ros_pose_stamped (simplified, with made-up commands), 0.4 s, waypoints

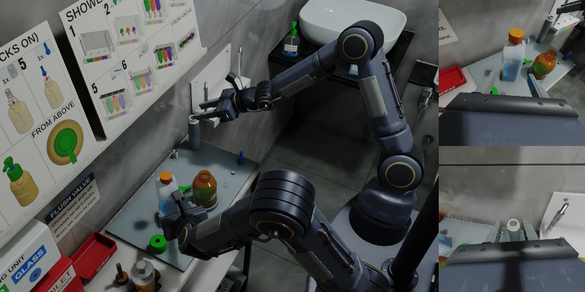R 661 -195 182, 86 23 -46, 26 -96 1, 43. L 536 149 146, 64 -54 -55, -64 -77 2, 70. Base. Camera 100 729 1098, 34 -63 -70, -88 -48 1
right_pose: {position: {x: 0.6605, y: -0.1950, z: 0.1823}, orientation: {x: -0.845, y: -0.115, z: -0.518, w: 0.067}}
right_gripper: {position: 0.0428}
left_pose: {position: {x: 0.5362, y: 0.1489, z: 0.1459}, orientation: {x: 0.829, y: -0.295, z: 0.445, w: 0.168}}
left_gripper: {position: 0.0701}
base: {forward: 0.0000, left: 0.0000, turn_left: 0.000}

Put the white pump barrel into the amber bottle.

right_pose: {position: {x: 0.6656, y: -0.1965, z: 0.1825}, orientation: {x: -0.842, y: -0.102, z: -0.527, w: 0.064}}
left_pose: {position: {x: 0.5208, y: 0.1601, z: 0.1490}, orientation: {x: 0.878, y: -0.285, z: 0.365, w: 0.123}}
left_gripper: {position: 0.0706}
base: {forward: 0.0000, left: 0.0001, turn_left: 0.001}
